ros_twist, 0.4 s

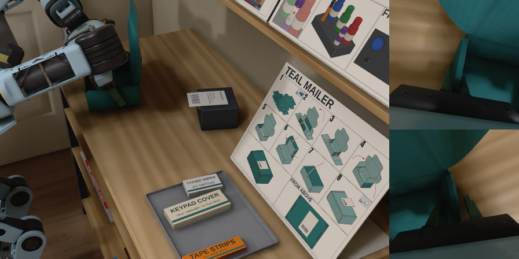R 481 -96 858, 39 -10 -92, -25 -97 0, 47. L 534 123 843, 47 -12 -87, -25 -97 0, 9. Base. Camera 107 -1347 1667, 37 72 -59, 89 -45 0

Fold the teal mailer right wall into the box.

right_twist: {linear: {x: 0.008, y: -0.010, z: -0.002}, angular: {x: -0.06, y: -0.21, z: 0.01}}
right_gripper: {position: 0.046}
left_twist: {linear: {x: 0.000, y: 0.000, z: 0.000}, angular: {x: 0.00, y: 0.00, z: 0.00}}
left_gripper: {position: 0.004}
cmd_vel: {linear: {x: 0.000, y: 0.000}, angular: {z: 0.000}}
